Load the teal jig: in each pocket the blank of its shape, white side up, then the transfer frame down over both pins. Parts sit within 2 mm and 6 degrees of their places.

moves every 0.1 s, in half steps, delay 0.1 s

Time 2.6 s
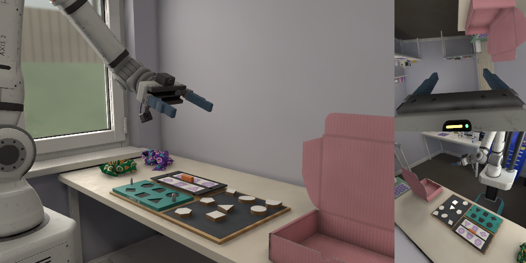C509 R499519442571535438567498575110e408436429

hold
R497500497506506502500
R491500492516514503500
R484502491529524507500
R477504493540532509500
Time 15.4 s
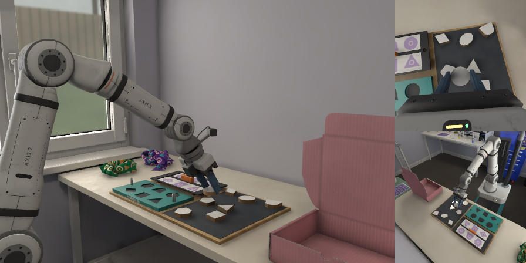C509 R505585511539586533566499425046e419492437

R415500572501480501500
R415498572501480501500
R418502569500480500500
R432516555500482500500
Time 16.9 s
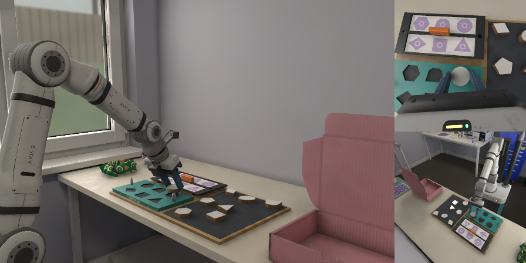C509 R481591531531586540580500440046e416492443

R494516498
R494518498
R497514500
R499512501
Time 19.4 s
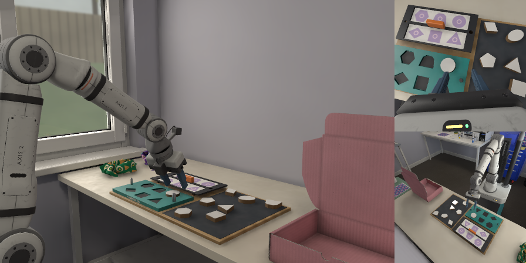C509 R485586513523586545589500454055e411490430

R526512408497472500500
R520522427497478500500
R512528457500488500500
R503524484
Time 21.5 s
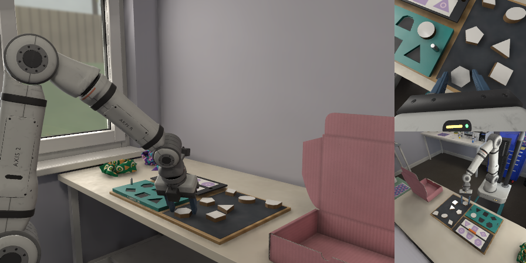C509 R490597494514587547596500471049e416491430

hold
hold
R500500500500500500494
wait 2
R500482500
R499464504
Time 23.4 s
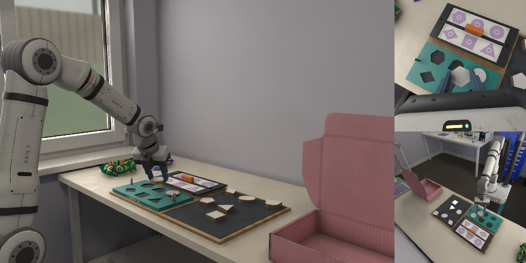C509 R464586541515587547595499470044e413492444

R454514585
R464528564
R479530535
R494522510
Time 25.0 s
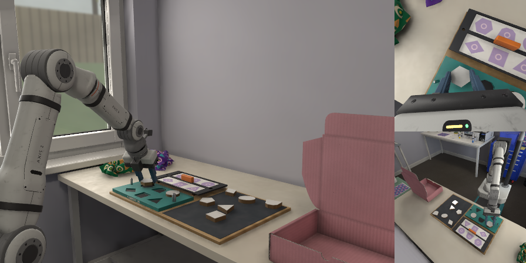C509 R454594558515587547595500470044e415496456

R500508500
R500504500
hold
hold
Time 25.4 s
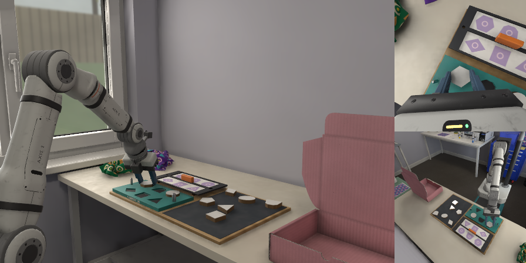C509 R454596558515587547595500470044e415496456

hold
R500500500500500500510
R500500500500500500509
hold
hold
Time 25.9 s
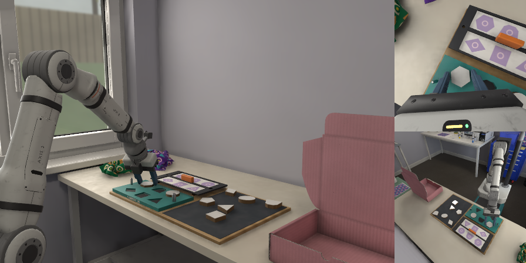C509 R454596558515587547595500470053e415496456

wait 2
R500484500
R503468497
R514452481501504499500
R530452463500510500500
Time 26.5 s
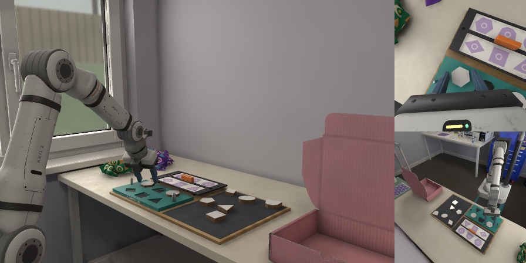C509 R455592557515587547595500470053e414495453

R550466440500516500500
R565488424500520500500
R573498415500520500500
R573500415500520500500
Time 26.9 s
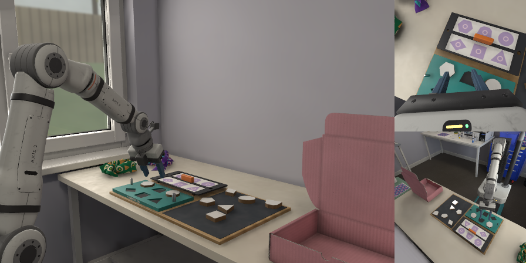C509 R466586544520587545591500459053e414492444

R573500415499522499500
R570498415499522499500
R571500414499522499500
R573500415500522500500
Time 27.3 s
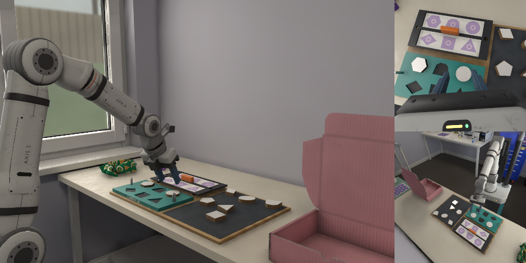C509 R481586527527587542584500446053e413491437

R573500415499522501500
R571500414499522501500
R571500414499522499500
R571500414499522499500
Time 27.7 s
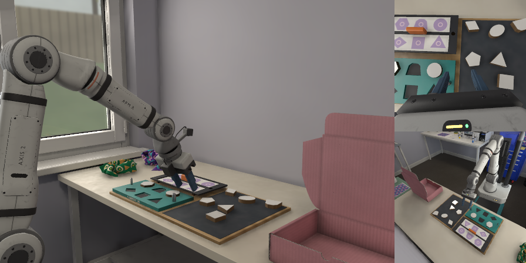C509 R497586507533587536574500432053e415491433

R572498416499522499500
R570502418499520499500
R558512431499516499500
R542524449500514500500
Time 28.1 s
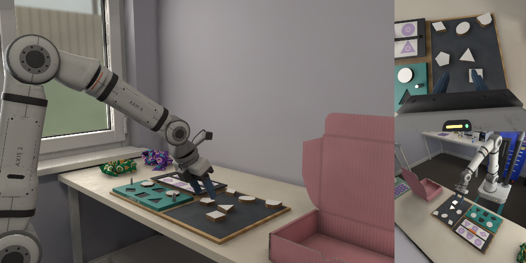C509 R510586492538587532565500424053e418491431

R522526472
R508520488
hold
R499504501
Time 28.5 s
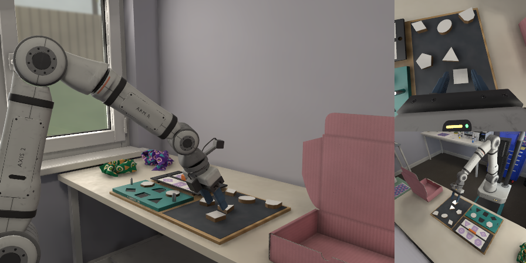C509 R514591486539587530561500421053e421491432

hold
hold
hold
R500512500
R500526500
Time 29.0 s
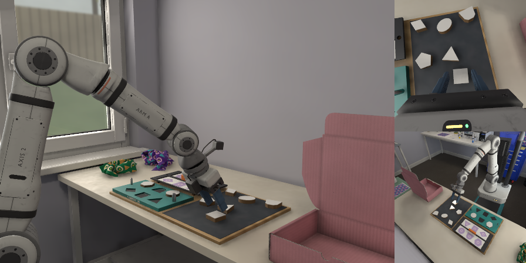C509 R514591487539587530561500421053e421492432

R500532500
R500526500
R500516500
hold
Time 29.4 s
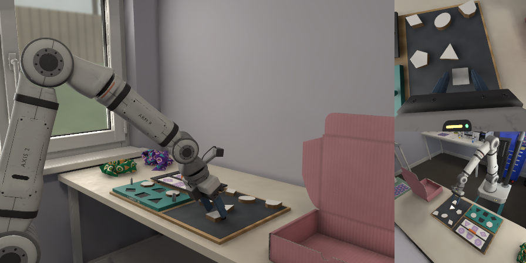C509 R514597487539587530561500421053e424492433

hold
R500498500500500500482
hold
hold
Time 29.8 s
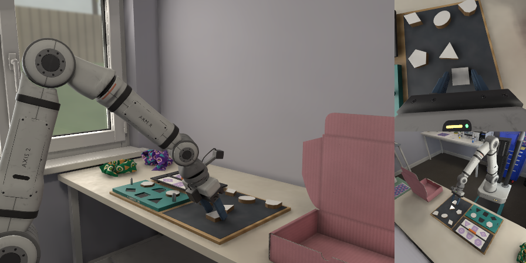C509 R514597487539587530561500421052e424492433

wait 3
R500500500500500500494
hold
hold
R500486500
R499468501
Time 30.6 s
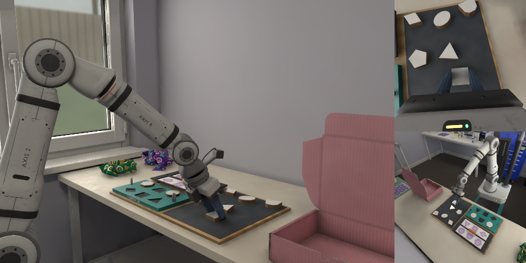C509 R514597487539587530561500421040e423492433

R488446508
R474436520
R450452538500498500500
R428480554500496500500
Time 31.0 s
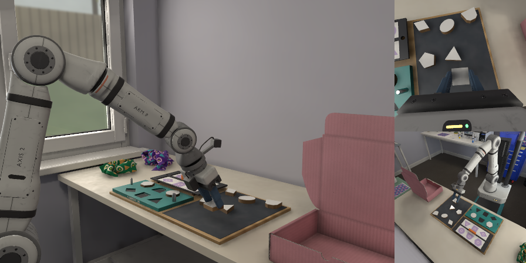C509 R511586489539587530561500421040e416490430

R414498563500494500500
R413500565
R415500566500496500500
R415502566500494500500
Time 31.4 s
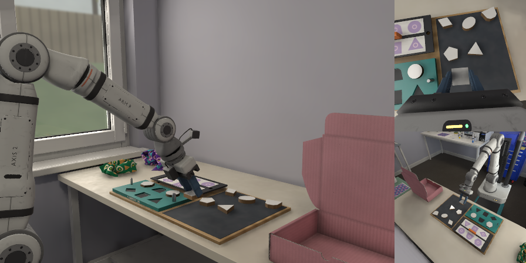C509 R494585502539587531563499423040e409490430

R413500565501494501500
R413500565501496501500
R413500565501496501500
R416502564500494500500
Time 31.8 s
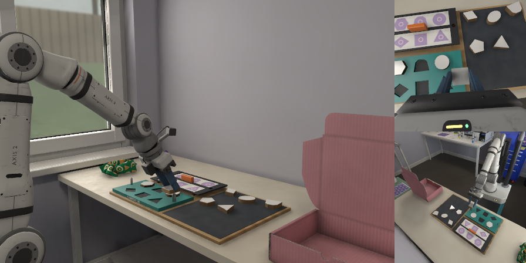C509 R476585516538587532566499425040e406489430

R416500564
R417504563500496503500
R434516551501496501500
R454530534
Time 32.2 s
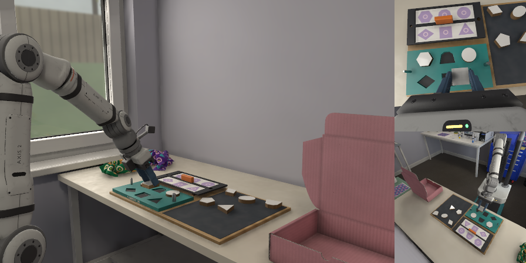C509 R458586529536587533568499427040e406490434

R477532517
R492522506
R500510500
hold
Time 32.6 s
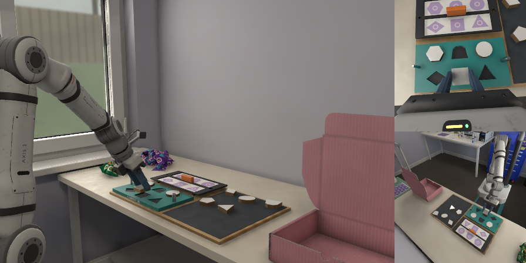C509 R454591532536587534569499427040e406490438

hold
hold
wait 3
R501506499500498500500
R501512499
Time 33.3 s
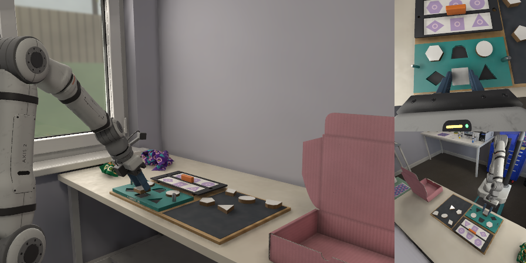C509 R454592532536587534569499428040e406490438

R501516499
R501514499
R501512499
R500510500
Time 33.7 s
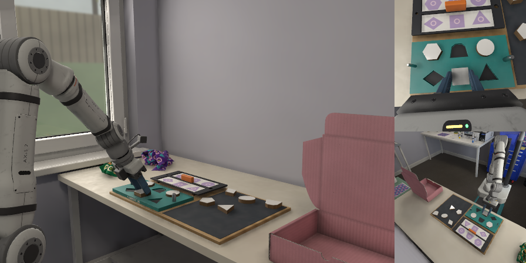C509 R454595531536587534569499428040e407491440

hold
hold
hold
R500500500500500500510
R500500500500500500509
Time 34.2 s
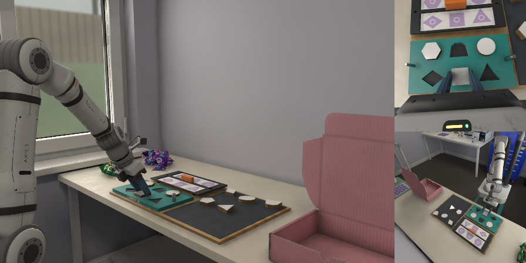C509 R454596532536587534569499428040e407491440

hold
hold
hold
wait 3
R500482500
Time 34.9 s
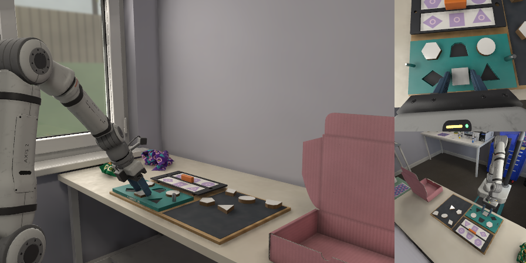C509 R454596532536587534569499428049e407491440

R504466498
R523452489500496500500
R550454477500494500506
R579468466500490500500
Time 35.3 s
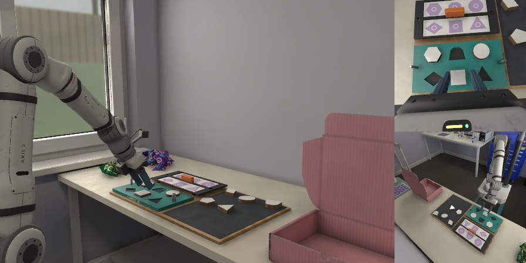C509 R459588529535587535571500430049e406490435

R595486459500488500500
R602498454500488500500
R603500453500488500500
R603500453499488499500
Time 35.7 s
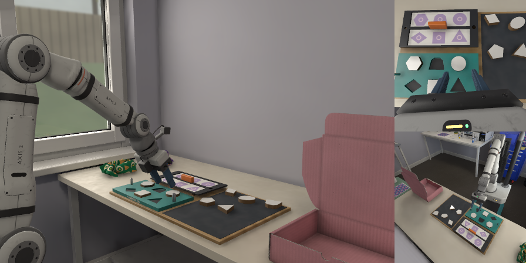C509 R479586520531587538577500436055e410490434

R605500454499486499500
R604500456499486499500
R604500456500486500500
R602500454500488500500
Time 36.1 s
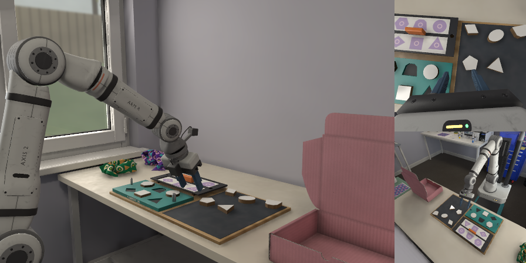C509 R501586511528587541582500443055e420492436

R599502455500488500500
R586512461500490497500
R569522470500492497500
R539524484
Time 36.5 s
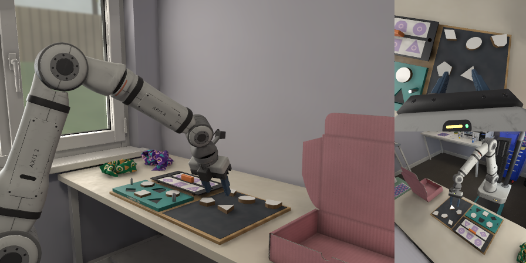C509 R519588503525587543586500450055e431495438

R514520494500498500500
R500510500
hold
hold
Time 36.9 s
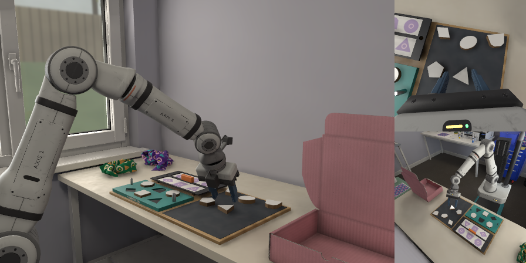C509 R521591502525587543587500450055e434496439

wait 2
R497514500
R496528502
R497532500
R499526499
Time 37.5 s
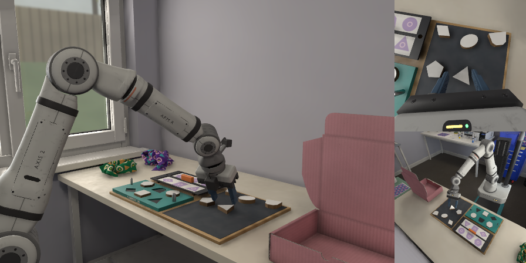C509 R521594503525587543587500450055e435497439

R500516500
R500506500
R500500500500498500500
R499498499500498500483
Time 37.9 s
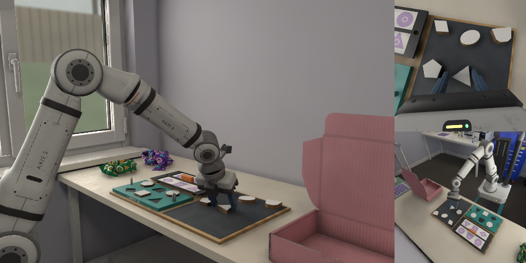C509 R521597502525587543587500450055e436497440

R500500500
hold
hold
hold
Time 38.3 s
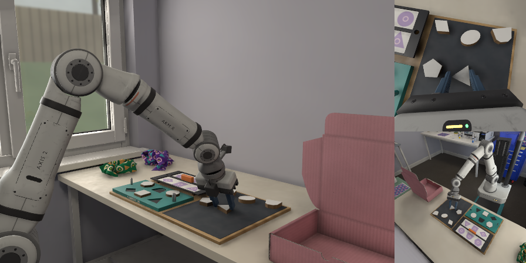C509 R521597502524587543587500451043e436497440

hold
R500500500500500500495
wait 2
R500484500
R497466500
R482444505
R460438512500496500500
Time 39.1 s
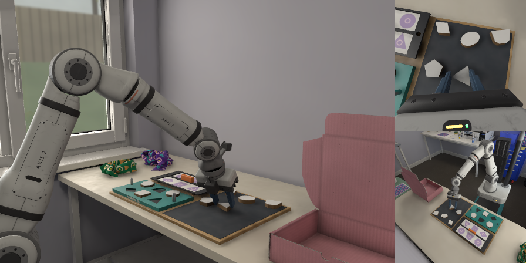C509 R519591503524587543587500451043e433496438

R429454523500492500500
R404482530500488500500
R393498533500486500500
R390500533500486500500
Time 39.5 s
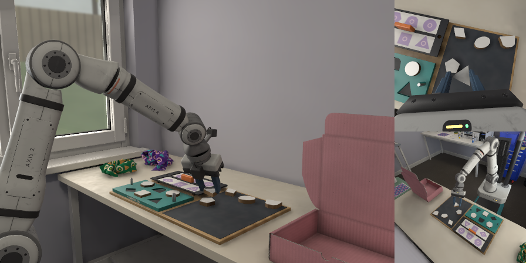C509 R504585508522587545590499456043e420492435

R390500533499486501500
R389500532499488501500
R390500531501488501500
R394502532501488501500
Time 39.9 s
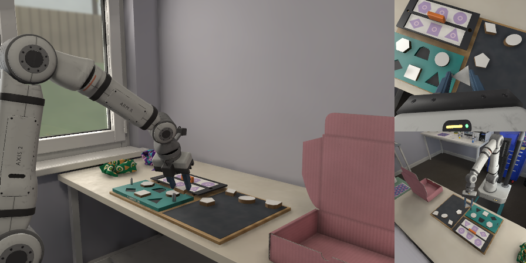C509 R479585515518587546594499466043e410490430

R412516526501488501500
R435528519500490500500
R464530511
R488522505
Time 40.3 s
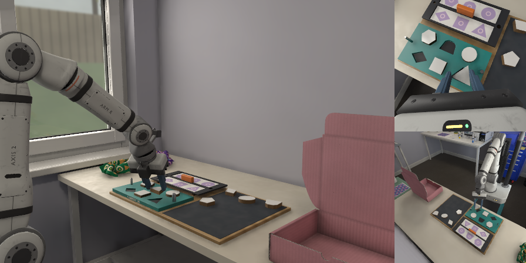C509 R464590519515587547596499472043e407489429

R500512500
hold
hold
hold
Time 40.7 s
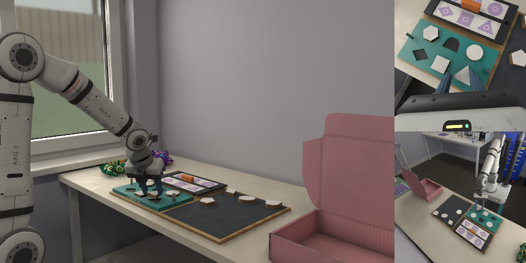C509 R464591519515587547596499472043e407489430

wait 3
R501508501
R503514500
R501516499
R500512500
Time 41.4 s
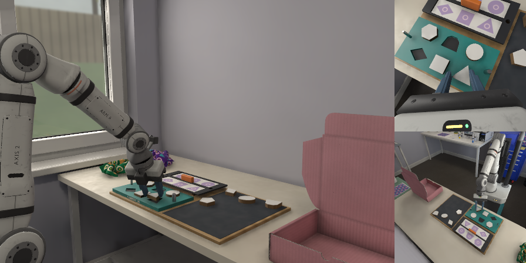C509 R465594519514587547596499472043e408490431

R500510500
R500510500
hold
hold
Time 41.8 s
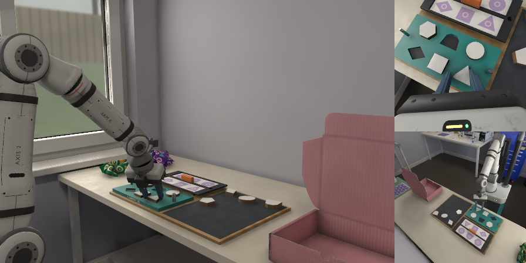C509 R465596519515587547596499472043e409490432

R500500500
hold
hold
R500500500500500500510
R500500500500500500509
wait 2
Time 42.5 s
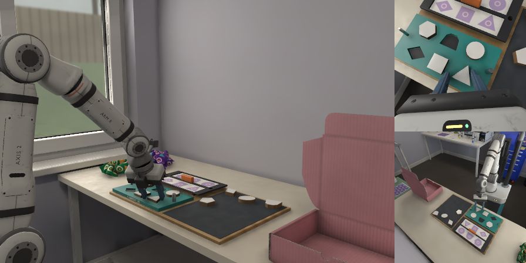C509 R465596519515587547596499472052e409490432

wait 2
R500484500
R504470501
R520454507
R543450514500502500493
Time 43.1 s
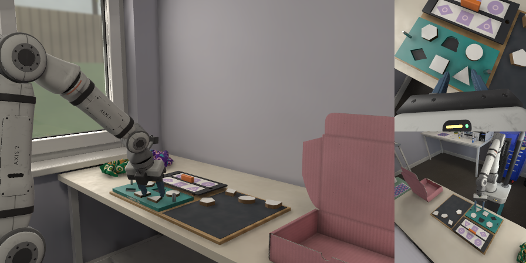C509 R466590520515587547596499472052e408490431

R572464521
R594486527501504501500
R604500531501504501500
R604500531501506499500
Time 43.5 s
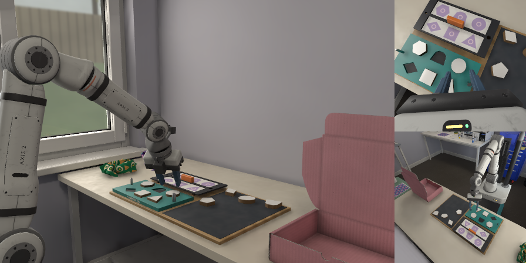C509 R486586526515587547595500469045e417492438

R604498531
R604500531501506499500
R604500531
R604500531503504497500
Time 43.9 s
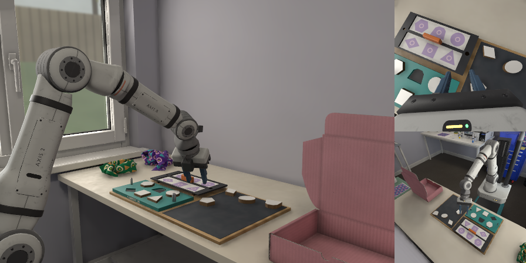C509 R505586531517586547594500467045e431497447

R604500531503504497500
R599502530503506500500
R584512523
R562522518501504499500
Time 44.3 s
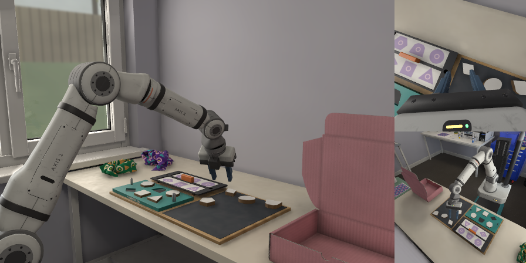C509 R525587537518586548593500464045e445506455

R533524511
R511518502
hold
R499502499
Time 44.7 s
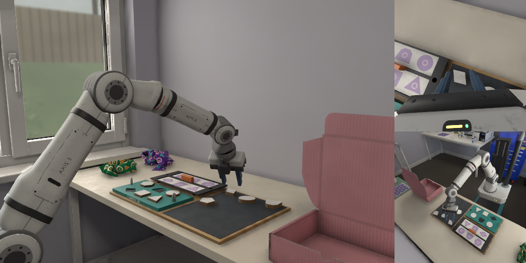C509 R529591538520585548593500463045e448508457

hold
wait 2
R497514500
R496526502
R496532502
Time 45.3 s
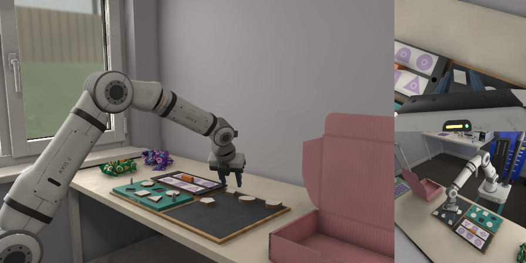C509 R529594539520585548593499463045e448509457

R497526500
R500516500
R500506500
hold
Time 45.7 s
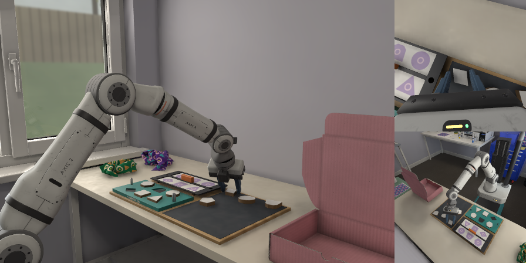C509 R529597539520585548593500463045e449510458

R500498500500500500482
hold
hold
hold
hold
